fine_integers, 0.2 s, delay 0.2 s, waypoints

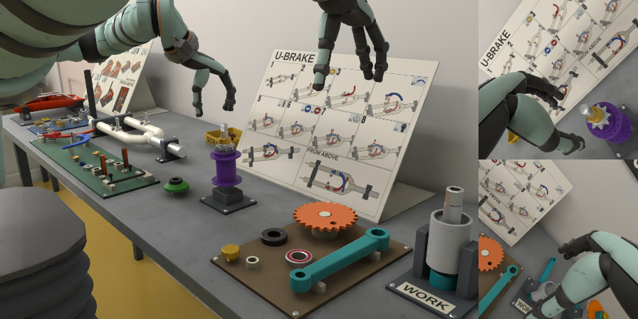R 451 -351 1111, 0 0 -100, 100 0 0, 81, tips 13 -10 103, 18 89 104, 3 90 105. L 479 -7 1015, 0 0 -100, -100 -3 0, 54, tips 13 -7 105, 20 -73 106, 6 -73 106. Base. Camera 8 -720 1203, 56 76 -33, 80 -60 -4
45075,-35058,111115,-22187,-22192,25,8060,1261,-1034,10330,1783,8897,10428,339,8962,10529,47926,-676,101512,22501,-21921,15,5363,1299,-653,10484,2031,-7299,10563,591,-7254,10574,0,0,0

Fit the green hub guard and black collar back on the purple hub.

45104,-35014,111158,-22204,-22208,31,8060,1258,-1032,10331,1785,8896,10429,337,8961,10529,46136,3199,100758,22474,-21914,-18,6181,1303,-220,10469,1950,-7666,10549,588,-7673,10566,63,57,3
